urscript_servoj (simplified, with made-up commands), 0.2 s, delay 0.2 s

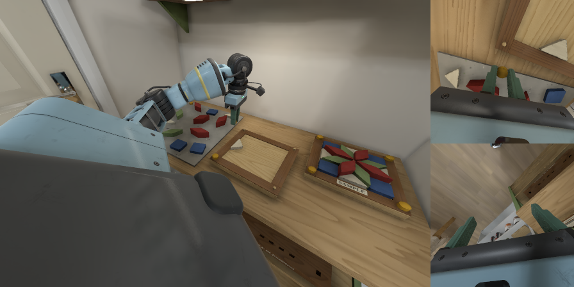R joints 158 35 -86 108 -56 102 -102, 412 -132 1062, 0 0 -100, 0 100 0, 110. L joints 86 77 -32 91 -98 110 -43, 461 560 888, 1 0 -100, -78 -63 -1, 21. Torso joints 292. Base. Head 68 39. Camera 181 80 1204, 29 72 -63, 93 -37 0
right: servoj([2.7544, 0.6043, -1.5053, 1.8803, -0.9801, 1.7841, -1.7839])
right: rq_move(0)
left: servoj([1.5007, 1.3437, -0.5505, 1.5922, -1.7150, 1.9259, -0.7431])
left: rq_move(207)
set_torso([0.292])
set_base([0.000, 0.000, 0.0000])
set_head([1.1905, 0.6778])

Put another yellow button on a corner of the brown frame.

right: servoj([2.7571, 0.6040, -1.5037, 1.8785, -0.9778, 1.7862, -1.7838])
left: servoj([1.6466, 1.2501, -0.7156, 1.5604, -1.7433, 1.9030, -0.8238])
left: rq_move(254)
set_torso([0.290])
set_base([0.000, 0.000, -0.0003])
set_head([1.1878, 0.6773])
